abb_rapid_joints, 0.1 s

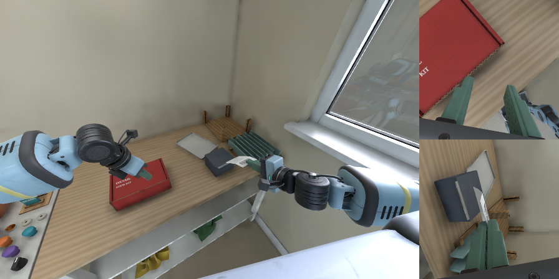R joints 72 76 -89 140 -4 -44 -7, 434 -237 1056, 87 33 -37, 35 13 93, 0. L joints 90 45 -81 113 75 -78 31, 465 155 1046, 27 -20 -94, -59 -80 0, 40. Torso joints 512. Base. Camera 106 -17 1450, 78 -15 -61, -19 -98 0
T_ROB_R: MoveAbsJ [71.5,76.2,-88.8,139.8,-4.1,-44.1,-6.5], vmax, fine, tool0;
T_ROB_R: g_MoveTo 0.2;
T_ROB_L: MoveAbsJ [90.0,45.2,-81.0,113.2,75.0,-78.1,31.5], vmax, fine, tool0;
T_ROB_L: g_MoveTo 39.7;
Set_torso [511.5];
Set_base [0.0,0.0,0.0];

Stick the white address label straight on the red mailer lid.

T_ROB_R: MoveAbsJ [72.1,70.7,-88.4,138.7,-2.4,-48.5,-7.8], vmax, fine, tool0;
T_ROB_R: g_MoveTo 1.0;
T_ROB_L: MoveAbsJ [89.9,45.3,-80.9,111.1,75.9,-78.9,32.3], vmax, fine, tool0;
